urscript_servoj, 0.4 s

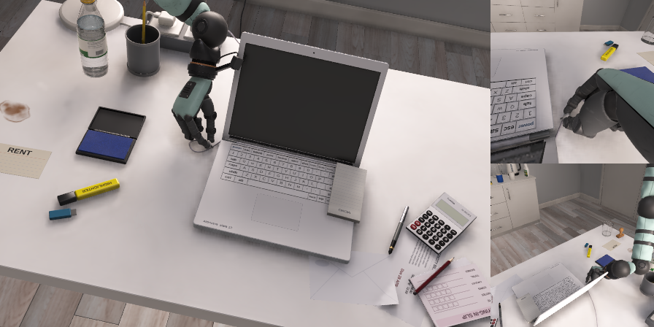R joints -12 10 40 70 -55 110, 277 -158 748, 32 -34 -89, -83 -55 -8, 0, tips 14 37 124, 21 55 125, 5 44 72, -11 40 64, -27 38 58. Torso joints 454. Base. Camera 76 -983 1628, 23 63 -74, 97 -22 11
servoj([-0.2011, 0.1768, 0.7062, 1.2172, -0.9526, 1.9215])
rq_move(255)
set_thumb([0.014, 0.037, 0.124])
set_index([0.021, 0.055, 0.125])
set_middle([0.005, 0.044, 0.072])
set_ring([-0.011, 0.040, 0.064])
set_little([-0.027, 0.038, 0.058])
set_torso([0.454])
set_base([0.000, 0.000, 0.0000])

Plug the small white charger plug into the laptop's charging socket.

set_thumb([0.016, 0.045, 0.123])
set_index([0.020, 0.048, 0.124])
set_middle([0.005, 0.044, 0.069])
set_ring([-0.011, 0.041, 0.060])
set_little([-0.027, 0.039, 0.054])
set_base([0.000, 0.000, 0.0007])
